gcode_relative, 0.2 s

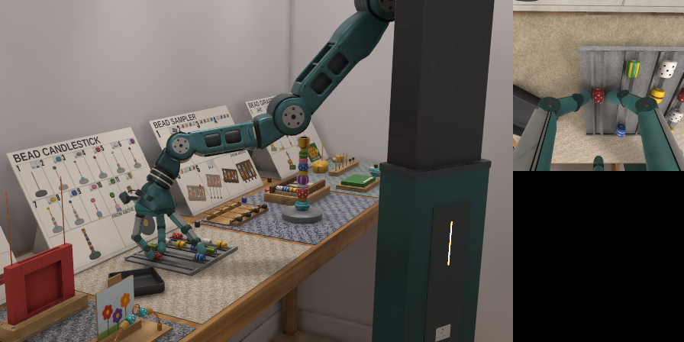R 228 505 31, -6 -4 -100, -1 -100 4, 91, tips 0 -23 153, 20 12 152, -100 58 134. Base. Camera -1124 1095 560, 82 -52 -23, -53 -85 1

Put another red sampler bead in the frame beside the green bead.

G91 G1 X0.0 Y0.5 Z-5.1 A0.2 B-0.1 C0.3 S91.5
